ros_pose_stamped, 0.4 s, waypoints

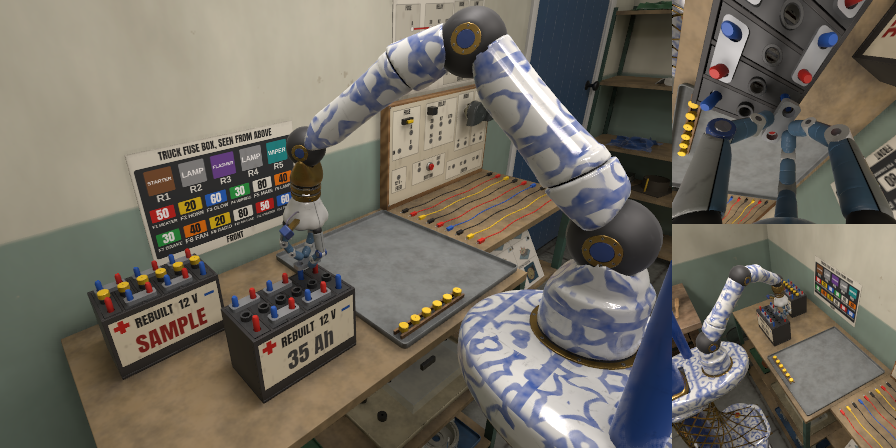R 554 189 200, 12 1 -99, 99 2 12, 15, tips 0 -21 147, 6 11 143, -7 11 143. Base. Camera -104 615 666, 71 -55 -45, -63 -77 -4
pose: {position: {x: 0.5537, y: 0.1887, z: 0.2004}, orientation: {x: 0.700, y: 0.712, z: 0.045, w: 0.038}}
gripper: {position: 0.0153}
thumb: {thumb_x: 0.0000, thumb_y: -0.0214, thumb_z: 0.1465}
index: {index_x: 0.0059, index_y: 0.0110, index_z: 0.1426}
middle: {middle_x: -0.0072, middle_y: 0.0109, middle_z: 0.1427}
base: {forward: 0.0000, left: 0.0000, turn_left: 0.000}

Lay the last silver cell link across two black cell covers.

pose: {position: {x: 0.5538, y: 0.1886, z: 0.1945}, orientation: {x: 0.700, y: 0.712, z: 0.045, w: 0.037}}
gripper: {position: 0.0007}
thumb: {thumb_x: 0.0000, thumb_y: -0.0053, thumb_z: 0.1394}
index: {index_x: -0.0012, index_y: -0.0015, index_z: 0.1353}
middle: {middle_x: -0.0001, middle_y: -0.0003, middle_z: 0.1364}
base: {forward: 0.0000, left: 0.0001, turn_left: 0.000}
